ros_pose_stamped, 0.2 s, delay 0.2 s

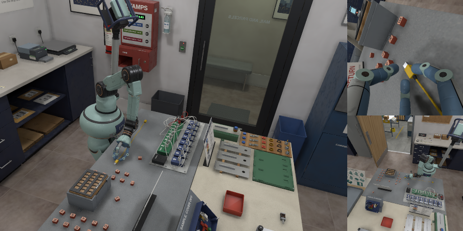R 262 -382 910, 1 -86 -50, 0 50 -86, 26, tips 0 -21 147, 18 11 147, -18 11 147. Base. Camera 877 -1496 2023, -21 82 -53, 95 29 8
pose: {position: {x: 0.2618, y: -0.3819, z: 0.9097}, orientation: {x: -0.003, y: 0.867, z: -0.498, w: 0.004}}
gripper: {position: 0.0262}
thumb: {thumb_x: 0.0000, thumb_y: -0.0211, thumb_z: 0.1466}
index: {index_x: 0.0182, index_y: 0.0107, index_z: 0.1468}
middle: {middle_x: -0.0182, middle_y: 0.0106, middle_z: 0.1468}
base: {forward: 0.0000, left: 0.0000, turn_left: 0.000}

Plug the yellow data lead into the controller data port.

pose: {position: {x: 0.2628, y: -0.3879, z: 0.8959}, orientation: {x: -0.003, y: 0.867, z: -0.498, w: 0.004}}
gripper: {position: 0.0123}
thumb: {thumb_x: 0.0000, thumb_y: -0.0126, thumb_z: 0.1467}
index: {index_x: 0.0132, index_y: 0.0077, index_z: 0.1468}
middle: {middle_x: -0.0132, middle_y: 0.0076, middle_z: 0.1468}
